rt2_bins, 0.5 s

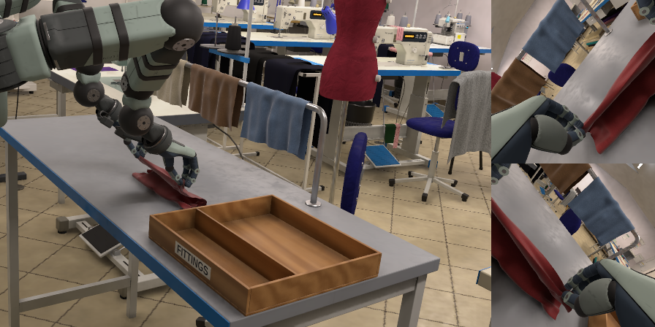R 497 -113 882, 18 0 -98, 98 3 18, 0, tips 13 39 102, 18 48 105, 4 46 104, -10 44 102. L 500 95 885, 17 -1 -99, -98 5 -17, 0, tips 13 -37 102, 18 -48 105, 4 -46 104, -10 -44 102. Base. Camera -221 -1243 1354, 59 75 -30, 80 -60 9

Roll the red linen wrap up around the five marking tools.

0 115 128 115 129 124 128 254 128 128 128 128 128 128 128 128 128 128 128 128 115 128 115 128 124 128 255 128 128 128 128 128 128 128 128 128 128 128 128 128 128 128
